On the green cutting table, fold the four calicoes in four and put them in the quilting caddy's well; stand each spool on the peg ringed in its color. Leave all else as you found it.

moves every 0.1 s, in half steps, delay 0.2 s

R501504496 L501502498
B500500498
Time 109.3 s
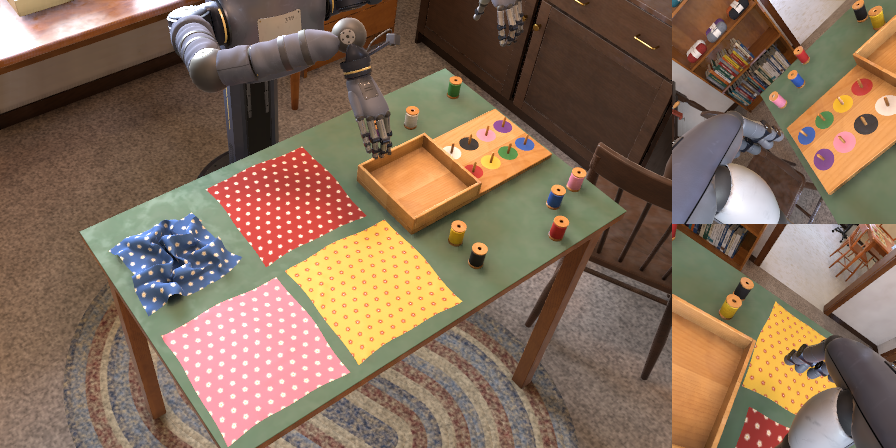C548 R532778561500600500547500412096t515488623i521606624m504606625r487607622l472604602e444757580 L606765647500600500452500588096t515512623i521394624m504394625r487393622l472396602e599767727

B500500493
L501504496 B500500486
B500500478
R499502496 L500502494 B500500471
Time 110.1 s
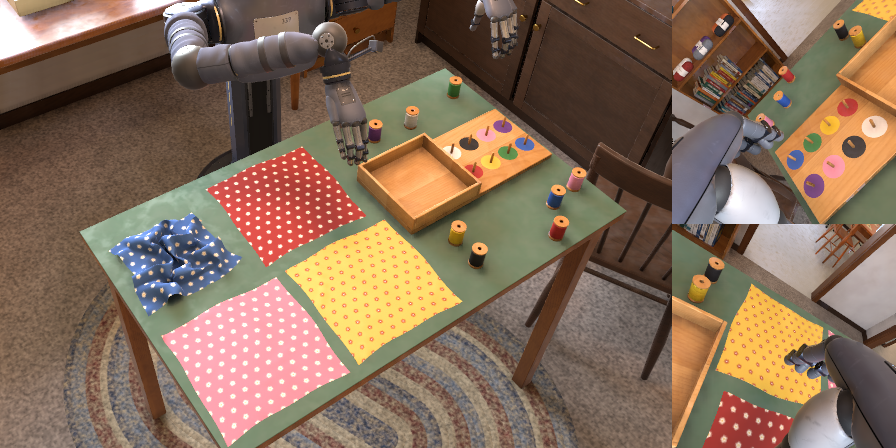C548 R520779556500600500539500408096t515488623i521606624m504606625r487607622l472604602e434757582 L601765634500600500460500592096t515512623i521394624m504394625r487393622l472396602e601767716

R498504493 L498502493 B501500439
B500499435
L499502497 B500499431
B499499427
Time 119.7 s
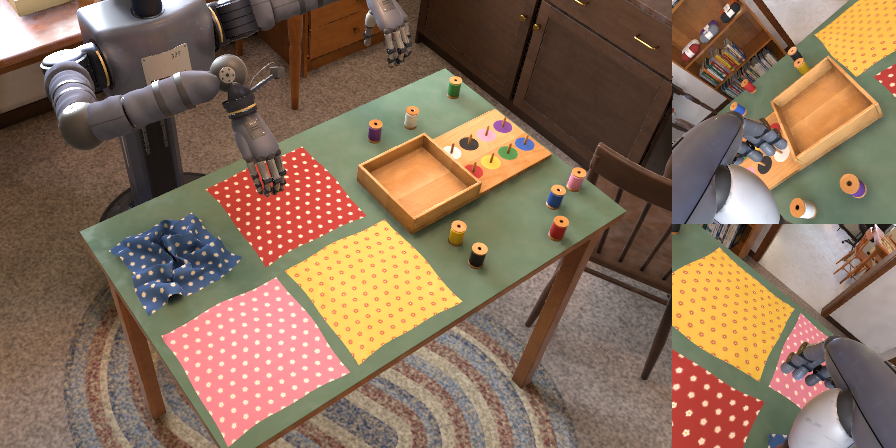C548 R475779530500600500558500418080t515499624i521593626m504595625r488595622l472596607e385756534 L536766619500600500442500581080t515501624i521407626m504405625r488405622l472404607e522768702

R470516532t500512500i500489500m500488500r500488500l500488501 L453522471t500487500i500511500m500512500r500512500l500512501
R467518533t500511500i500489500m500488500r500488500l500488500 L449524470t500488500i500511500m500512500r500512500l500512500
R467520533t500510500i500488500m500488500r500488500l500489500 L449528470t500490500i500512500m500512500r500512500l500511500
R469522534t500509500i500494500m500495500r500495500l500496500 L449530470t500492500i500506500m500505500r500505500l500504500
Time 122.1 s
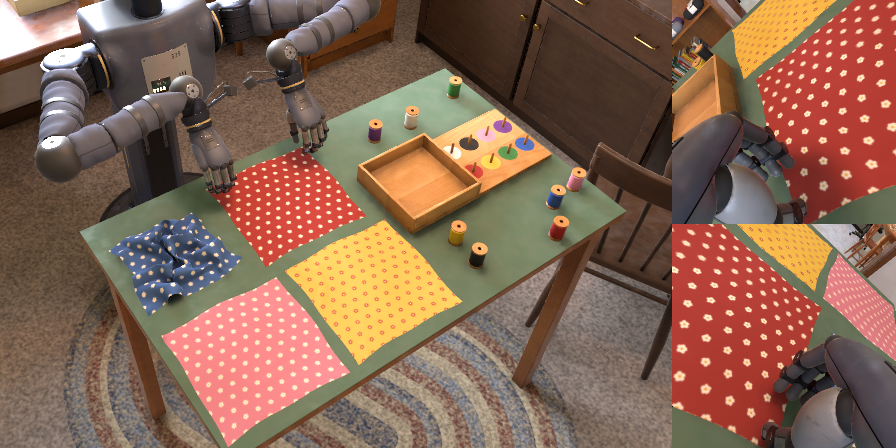C548 R447817560500600500559500419030t515525624i521569626m504569625r488570622l473572609e371772526 L492816592500600500441500581030t515475624i521431626m504431625r488430622l472428609e528770676

R500510500 L500514500
L500506500
hold
hold
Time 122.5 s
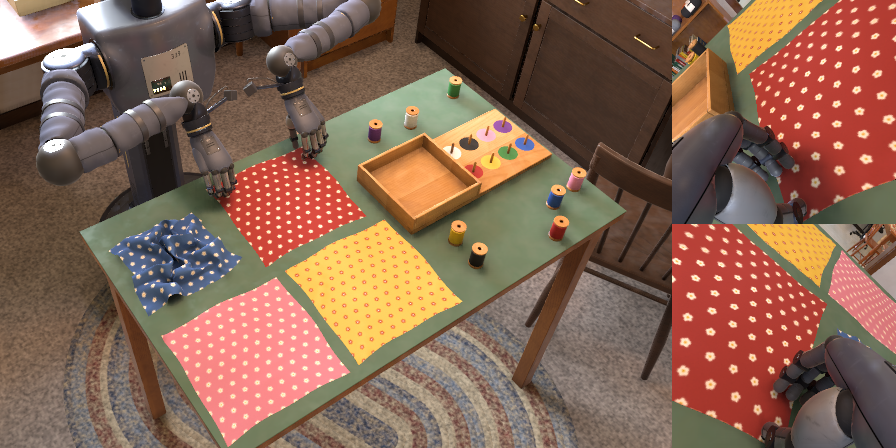C548 R447820560500600500559500419030t515525624i521569626m504569625r488570622l473572609e371774526 L492821592500600500441500581030t515475624i521431626m504431625r488430622l472428609e528772675

hold
hold
L502504501
R500504500
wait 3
R500506500498500499500 L498508499498500499500
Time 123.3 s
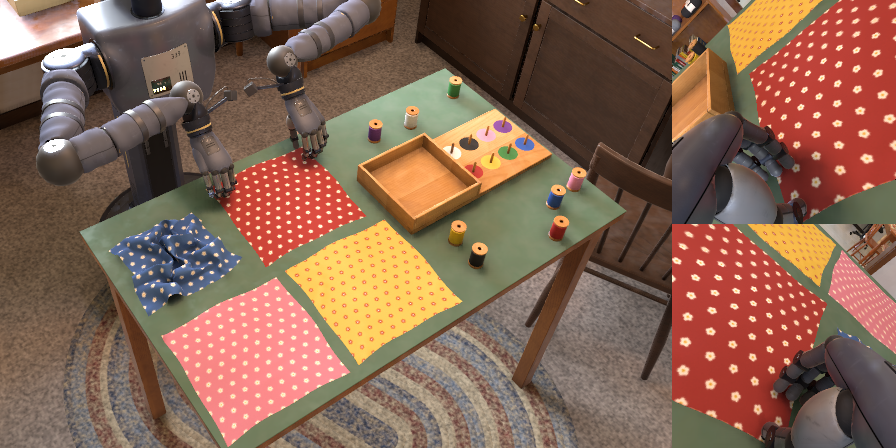C548 R447821560500600500559500419030t515525624i521569626m504569625r488570622l473572609e371774526 L492821592500600500441500581030t515475624i521431626m504431625r488430622l472428609e528772676

R500512500496498499500 L498512499496500499500
R500514500495498496500 L497514501496500499500
R500514500 L499512502496500499500
L500508500
R500504500498500499500
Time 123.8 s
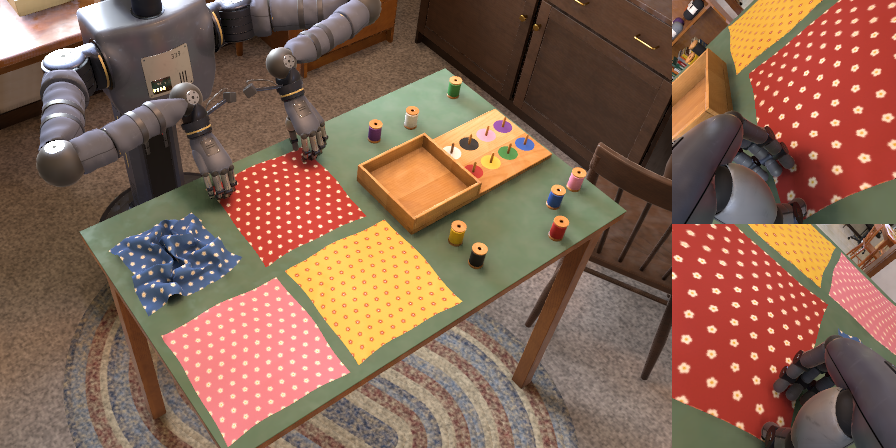C548 R447822560501600499559498420030t515525624i521569626m504569625r488570622l473572609e371775526 L492822592501600498441502581030t515475624i521431626m504431625r488430622l472428609e529773676

R502502501 L500504500
hold
hold
hold
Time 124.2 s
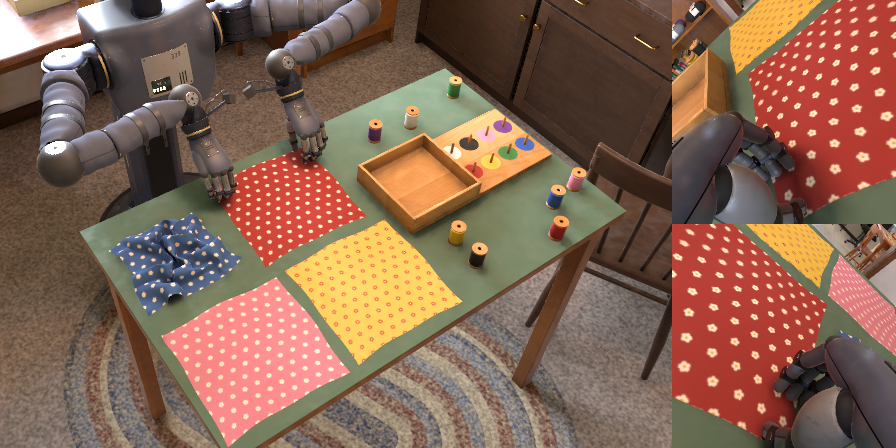C548 R447823560502600497559496419030t515525624i521569626m504569625r488570622l473572609e372776526 L492823592502600497441503581030t515475624i521431626m504431625r488430622l472428609e529774676

R500506500 L500504500t500501500
R500508500 L500506500
R500510500 L500508500
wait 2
L503510499
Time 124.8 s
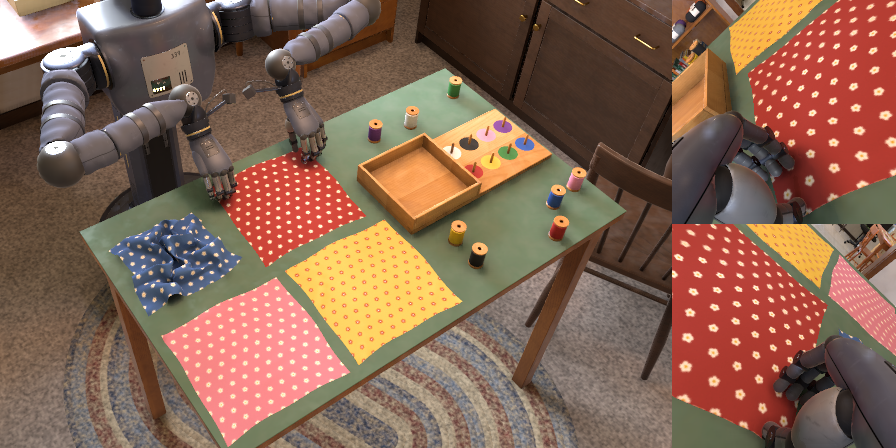C548 R447823560503600497559496420029t515525624i521569626m504569625r488570622l473572609e372776526 L491823592502600497441503581029t515475624i521431626m504431625r488430622l472428609e529774676

Lt500502501
Rt500498500
Rt500498501
Lt500502500
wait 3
R501510498503500503500t501497500 L502510501502500501500t500502501
R501508498505500504500 L502510501505500504500
R501508498506500506500 L503508499507500504500t500503501
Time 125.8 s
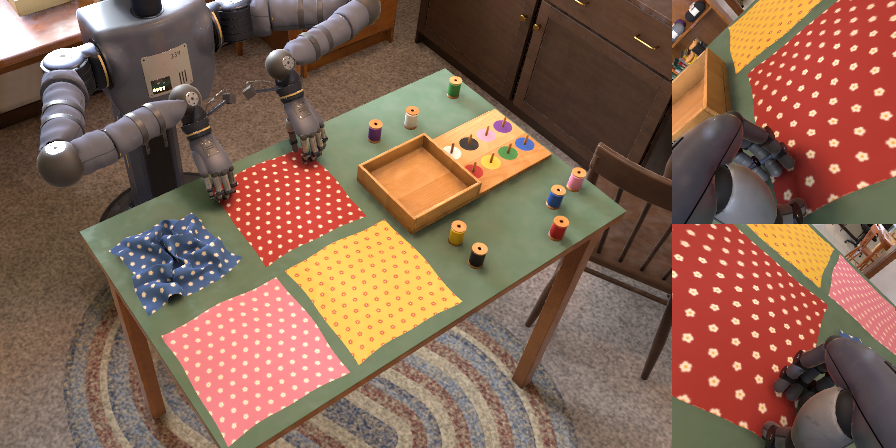C548 R447823560502600497559496419029t515525624i521569626m504569625r488570622l473572609e372776526 L492823592501600497441503581030t515475624i521431626m504431625r488430622l472428609e529774676

R503508499506500506500i500500499 L501508498507500504500
Rt499500500
Rt499501500 L500510500t500499500i500499500
Rr500498500l500498500
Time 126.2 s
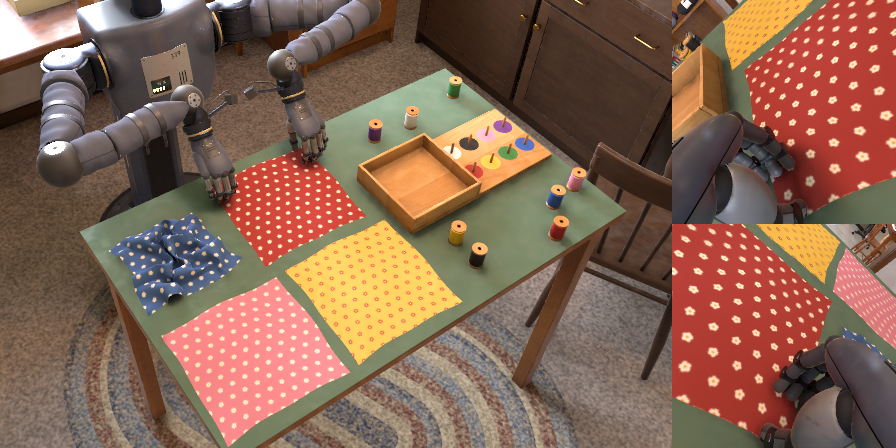C548 R447823560499600501559501419031t516523624i521569626m504569625r488570622l473572609e372776526 L492823592499600501441499581031t515477625i521431625m504431625r488430622l472428609e529774675

R500508500t500506499i500498500m500499500r500495500l500495500
Rt501510498i500496500m500498500 Lm500499500
Rt501510498i500495500 Lt500499499
Rt500505499m500498500r500498500l500498500
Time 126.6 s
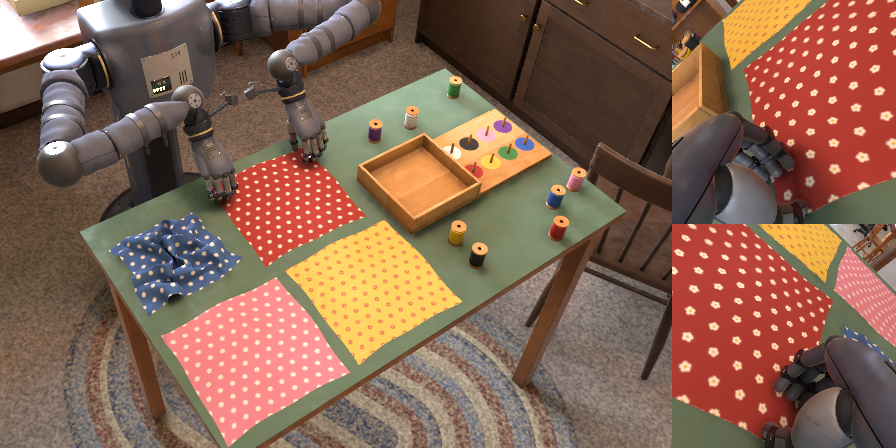C548 R447823560499600501559502419027t515526624i521569625m504569625r488566622l473569609e372776526 L492823592499600501441498581030t515477625i521431625m504431625r488430622l472428609e529774675

Rt499495501i500502500m500501500r500501500l500501500 Lt500498499r500503500l500503500
Rt499493502i500502501m500500501r500503500l500503500 Lt500492499i500502500m500501500r500506500l500506500
R500510500i500503501 Lt501485497i500506499m500503500r500505500l500505500
L499512502t502478494i500511498m500505499
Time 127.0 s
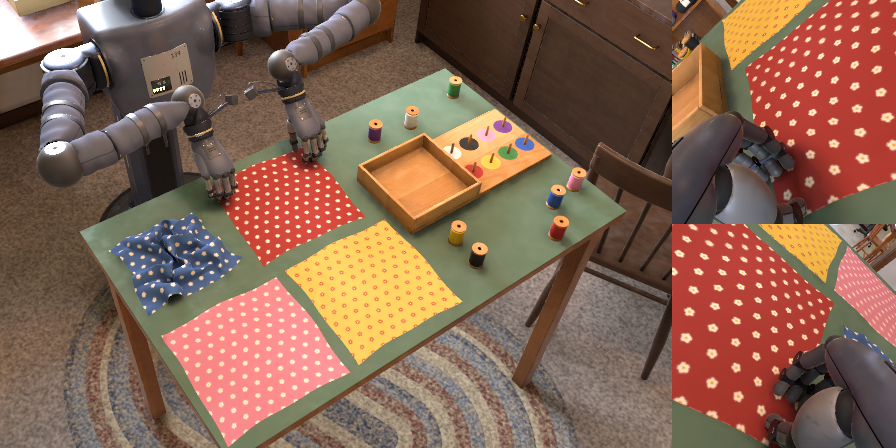C548 R447823560499600501559502419021t515530623i521566625m504567625r488565622l473567609e371776526 L492823592499600501441498581029t515475624i521431625m504431625r488432622l472430609e529774675

R500510500t500501500i500502500r500498500l500498500 Lt501486496i500509498r500502500l500502500
Rt501507499i500498500m500499500r500494500l500494500 Lm500503500r500503500l500503500
R500508500t501512497i500495499m500497499 Lt498516505i500493502m500499502r500498500l500498500
Rt501513496i500494499m500497499 L500510500i500491503m500497503
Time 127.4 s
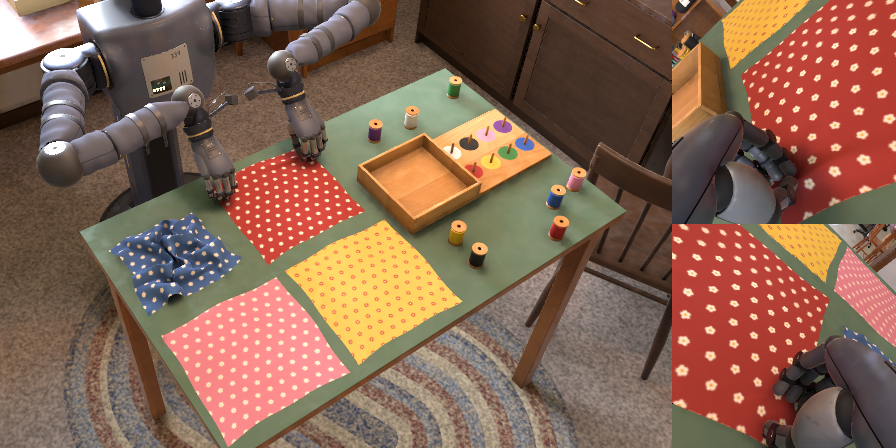C548 R447823560499600501559502419024t515527624i521566625m504567625r488566622l472568609e371776526 L492824592499600501441498581001t517455619i521441623m504436623r488436622l472434609e529774675

Rt501512496i500494498m500496499r500498500l500498500 Lt499512504i500495502m500499502r500499500l500499500
R500508500t501513496i500493498m500496499
Rt499491504i500502502m500499502r500501500l500501500 Lt500499500i500500501m500502501r500503500l500503500
Rt499491504i500504502m500502502r500499500l500499500 Lt501491498i500502500m500501500r500506500l500506500
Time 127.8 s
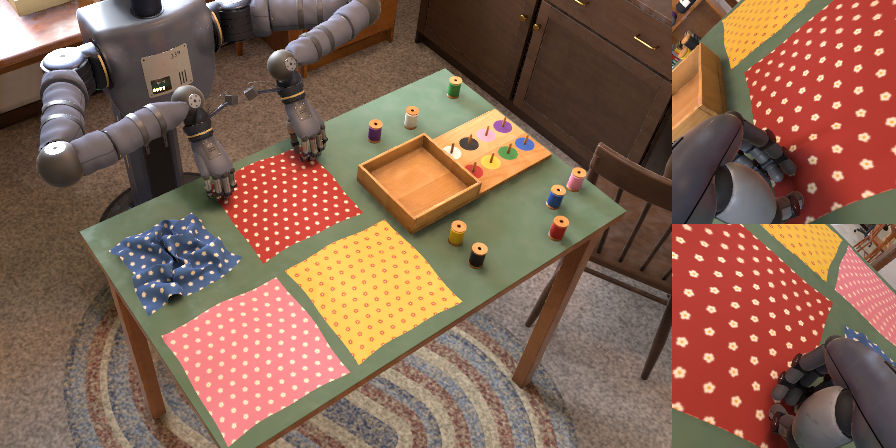C548 R447824560499600501559502419003t516542620i521559623m504562624r488561622l472563609e372776526 L492823592499600501441499581016t515469624i521438625m504437625r488435622l472433609e529774675

R500508500t500501500i500499500m500499500r500497500l500497500 Lt502483495i500506498m500503499
Rt500495501i500503501m500501501r500501500l500501500 Lt502481493i500508497m500504498r500504500l500504500
Rt500497501i500501501m500498501r500499500l500499500 Lt501489496i500505498m500503499r500502500
Rt500502500i500501501m500500501r500498500l500498500 L499508502t501488495i500507498m500503500
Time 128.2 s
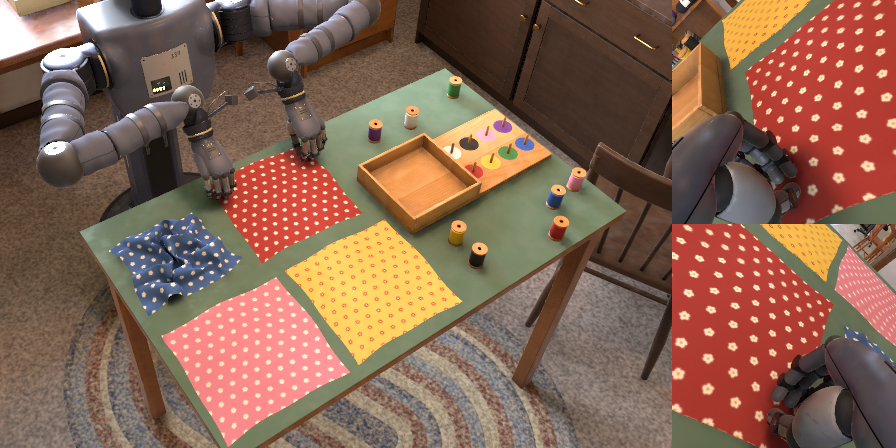C548 R447824560499600501559502419007t515538623i521558624m504561624r488560622l472562609e371776526 L492824592499600501441499581006t516461622i521441624m504439624r488440622l472439609e529774675

Rt501516494i500495498m500498499 Lt499512505i500496503m500499503r500499500l500499500
Rt502523490i500491496m500496498r500497500l500497500 Lt500506503i500497502m500498502r500501500l500501500
Rt502519491i500491496m500496498 L499510502t501495499i500503499m500501500r500503500l500503500
Rt503516493i499491497m500496499 L500512500t500503501i500497501m500498501
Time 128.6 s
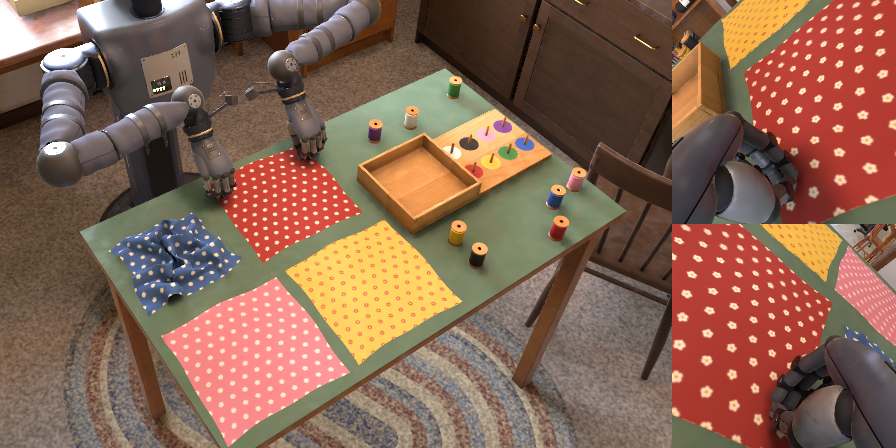C548 R447824560499600501559502419000t516545621i521556623m504558623r488558622l472560609e371776526 L492824592498600501441498581000t515457622i521444624m504443624r488442622l472440609e529774675

R503502499500500500500t500489505i500504502m500501502 L503504499500500500500t500496499i500501500m500501500r500503500l501503500
Ri500502502m500500502 Lt501490496i500505499m500502500
R501504498i500500502 Lt502483492i500508497m500504498
Rt500500501i500502501m500501501r500498500l500498500 L500504500t502485493i499508497m500504498r500501500l500501500
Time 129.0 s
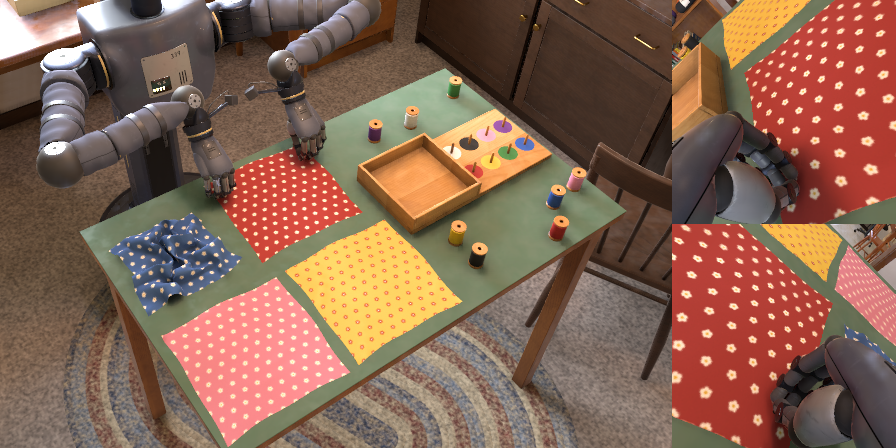C548 R447824560499600501559502419000t515545622i521557624m504556624r488557622l472558609e371776526 L492824592499600501441499581000t516457622i521444624m504443624r488445622l472443609e529774675

R500506500t502515495i500496498m500498499r500497500l500497500 Lt502487494m500503499
Rt503526488i499490495m500494497 Lt502489495i499508497
Rt502518492i499492497m500495498 L500504500t500510504i501498501m500496502r500498500l500498500
Rt500490503i500501502m500502502r500503500l501504500 Lt501503502i501500500m500498501r500501500l500500499
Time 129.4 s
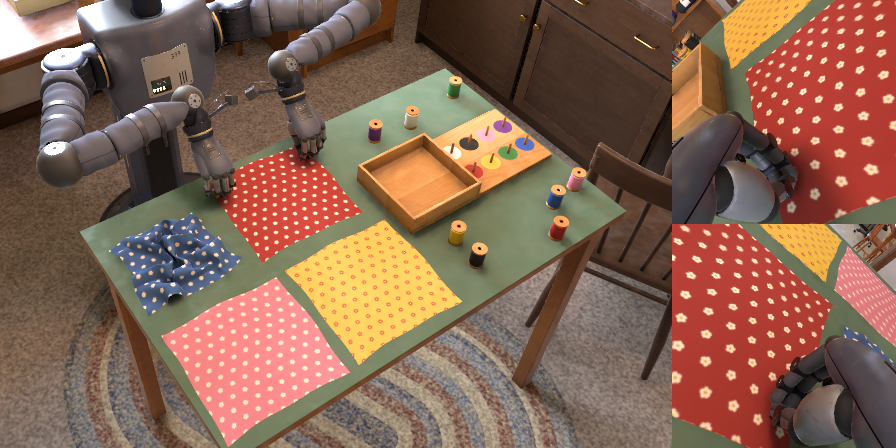C548 R447824560499600501559502419000t515546622i521556624m504555624r488554622l472556609e371776526 L492824592499600501441499581000t515452621i520444624m504446623r488446622l473444609e529774675

R502504501m500503502 L501502498t501503501m500498501r500500499l500500499
R503502499 L499500496t500503501i500499501m500499501r500499500l500499500
R505500498498500499500t500487501i501512501m500510500r500508499l501507500 L500498494499500497500t500514502i500491501m500491501r500493499l499489501
R507498498t500488500i501516501m500509500r500507500l500507500 L502496494t500516502i500490501m500490501r500487500l500488501
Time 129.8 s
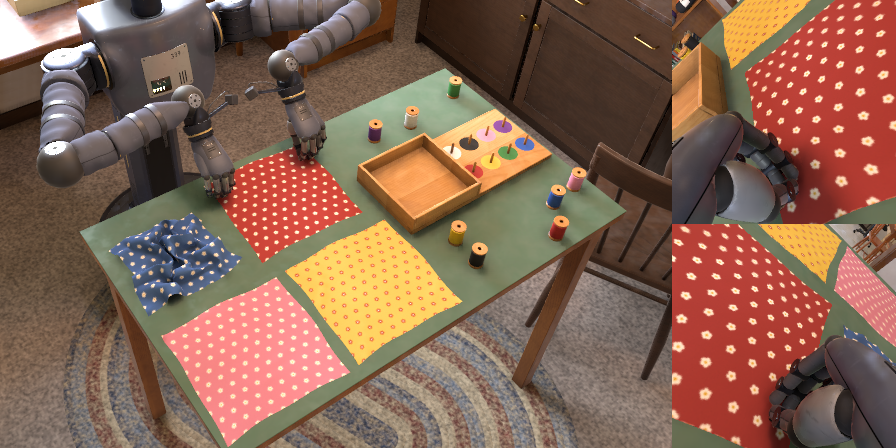C548 R447823560499600501559502419001t515540624i521555625m504556625r488556622l473559609e371776526 L492823592499600501441498581000t515457623i521444624m504444624r488446621l473444609e529774675

R507498498t500493500i500512500r500507500l500506500 L501496496m500492500r500492500l500492500
R505498498t500489500i500510499m500510500r500510500l499512500 L501498496t500514500i500488500m500488500r500487501l501490500
Rt500483500i500513499m500514500r500516500l500517500 L501500496t500517500i500484500m500487500r500484501l500487500
R501502498m500514500r500513500l500513500 Lm500486500r500486500l501487500
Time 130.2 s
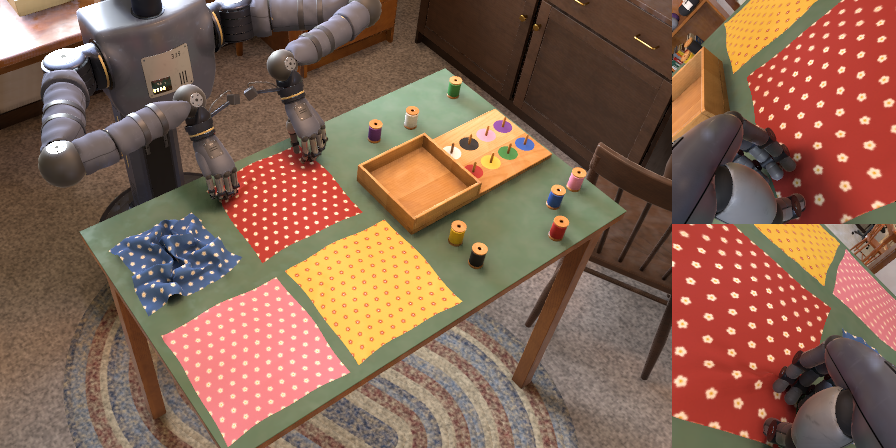C548 R448823560499600500559501419024t515528624i521569626m504565625r488564622l473567609e372776526 L492822590500600500441499581024t515472625i521434625m504434625r488435621l472433609e529773674

Rm500510500r500511500l500508499 Lr500490500l500491499
Rr500505500l500504499 Ll500494499
Lr500498500l500497500
R500504500l500501500 L500504500
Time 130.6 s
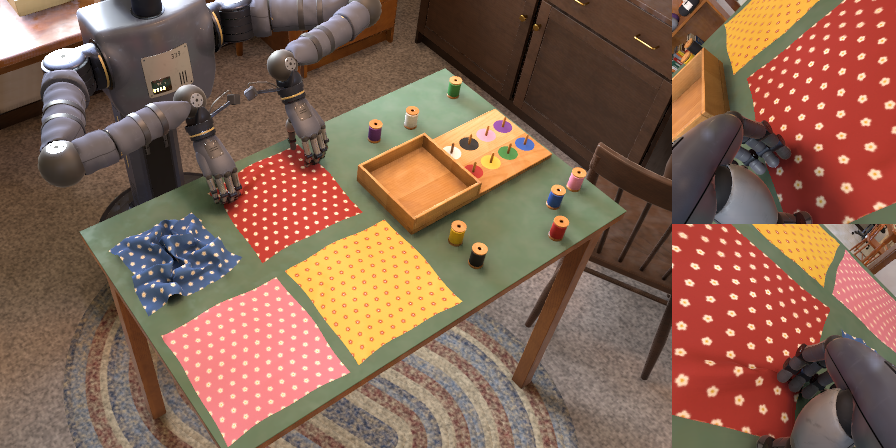C548 R448822559499600500559501419054t515512624i522581625m504581625r487581622l472583609e372775526 L492822590500600500441499581054t515488625i521419625m504419625r487419622l473418609e529773674

L500506500
R500506500
hold
L502506501
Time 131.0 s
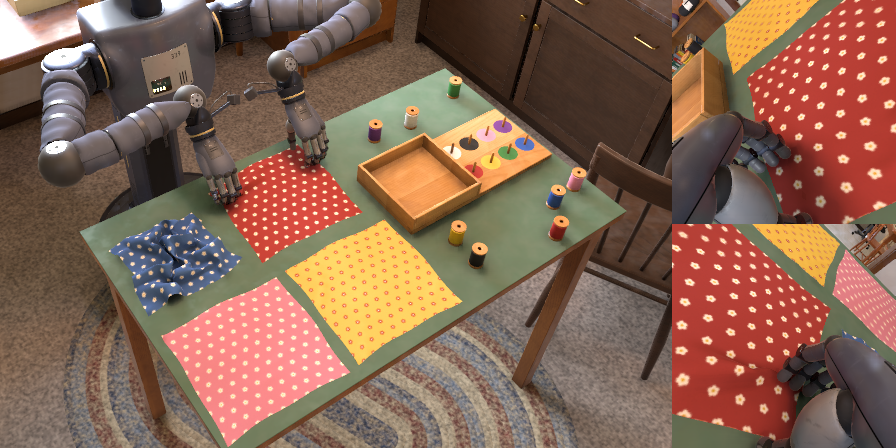C548 R448823559499600500559501419055t515512624i522582625m504582625r487582622l472584609e372776526 L492822590500600500441500581055t515488625i521419625m504418625r487418622l473416609e529773673

R500504500
R500506500
L500504500
hold
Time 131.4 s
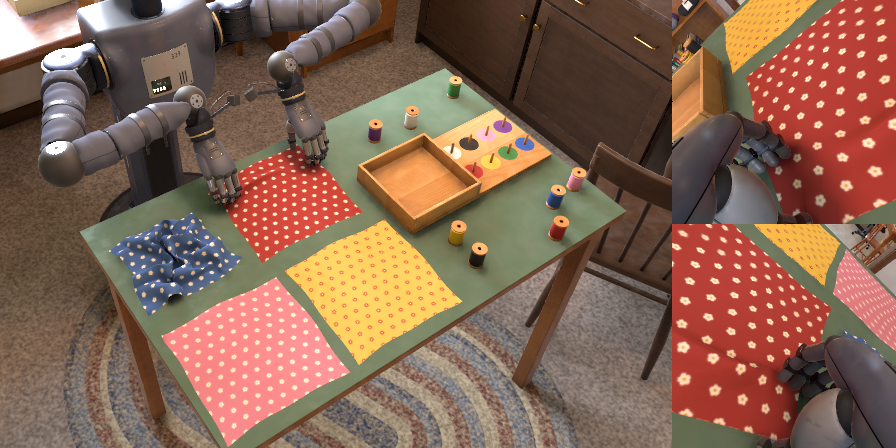C548 R448823559499600500559501419055t515512624i522582625m504582625r487582622l472584609e372776526 L492823590500600500441499581055t515488625i521419625m504418625r487418622l473416609e529774674

Ri499500500
R500504500500500500500
hold
Ri500500501
L500504500
R500506500 L500506500
R500508500 L500508500
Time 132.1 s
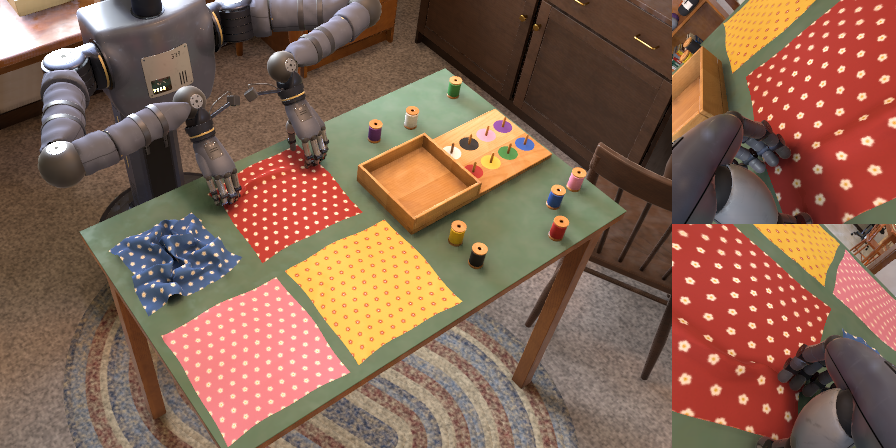C548 R448823559500600500559500419055t515512624i521582625m504582625r487582622l472584609e372776526 L492823590500600500441499581055t515488625i521419625m504418625r487418622l473416609e529774674

L500510500
hold
Li500499500
R503510499
Ri500500499 L500510500
